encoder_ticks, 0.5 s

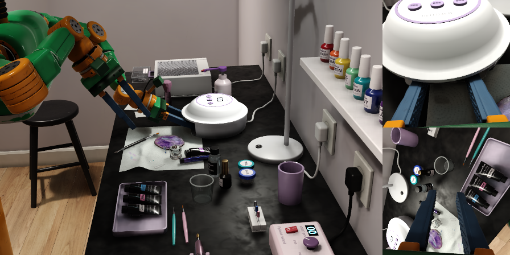R joints 101 63 -78 144 -102 91 152, 359 -164 971, 55 4 -84, -79 -29 -53, 30. L joints 65 54 -118 95 -29 -48 -53, 491 244 770, 89 0 -46, 0 -100 0, 48. Torso joints 741. Camera 441 -1157 1391, 3 91 -41, 100 -5 -4
3195,2766,1157,3684,884,3082,3781,30,2782,2660,701,3132,1723,1504,1450,48,741

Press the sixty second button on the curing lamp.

3195,2766,1158,3684,884,3082,3781,30,2783,2672,699,3151,1721,1496,1445,48,741
